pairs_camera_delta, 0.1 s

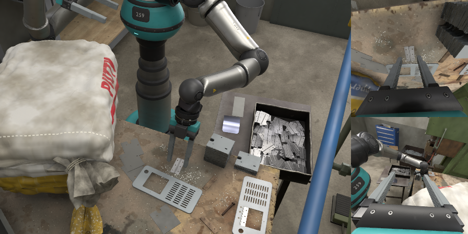R -191 -297 971, 91 41 6, -24 64 -73, 80. L 8 131 1036, -16 88 45, 92 29 -25, 42. Camera 859, 2 -70 -71

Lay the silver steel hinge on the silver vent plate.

R: position x=+0 y=+0 z=+0 | L: position x=+0 y=+1 z=+1 rotation rx=+0.0 ry=-0.3 rz=-0.4
